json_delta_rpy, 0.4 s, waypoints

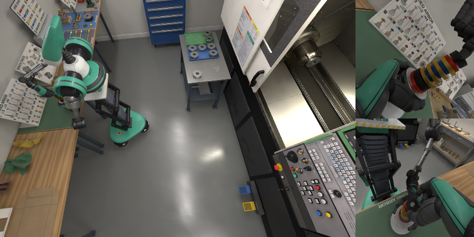R 405 -22 211, -27 -22 -94, -61 79 -1, 17, tips 14 25 124, 15 70 125, 6 44 74, -10 40 66, -21 39 60. L 405 -35 86, 31 -95 -3, -95 -31 9, 64, tips 14 -10 124, 21 -88 125, 4 -90 125, -13 -93 121, -28 -91 108. Base. Camera -684 943 1361, -4 -43 -90, -99 13 -2

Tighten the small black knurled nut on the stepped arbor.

{"right": {"position": {"x": 0.1, "y": -2.2, "z": -1.3}, "rotation": {"roll": 0.3, "pitch": 0.0, "yaw": -44.8}, "grip": 0.00, "thumb": {"thumb_x": 3.0, "thumb_y": 17.0, "thumb_z": -5.0}, "index": {"index_x": 2.0, "index_y": -16.0, "index_z": -4.0}, "middle": {"middle_x": 0.1, "middle_y": 0.0, "middle_z": -5.3}, "ring": {"ring_x": 0.1, "ring_y": -0.1, "ring_z": -5.2}, "little": {"little_x": 0.9, "little_y": 0.4, "little_z": -4.3}}, "left": {"position": {"x": 1.2, "y": 1.0, "z": 0.0}, "rotation": {"roll": 0.3, "pitch": 0.2, "yaw": 0.2}, "grip": 0.52, "thumb": {"thumb_x": 4.9, "thumb_y": -16.5, "thumb_z": -1.8}, "index": {"index_x": 0.0, "index_y": 6.5, "index_z": 0.2}, "middle": {"middle_x": -0.1, "middle_y": 2.9, "middle_z": 0.0}, "ring": {"ring_x": -0.2, "ring_y": 3.7, "ring_z": 0.1}, "little": {"little_x": 2.3, "little_y": -0.8, "little_z": -0.6}}, "base": {"forward": 0.4, "left": -0.1, "turn_left": 0.0}}
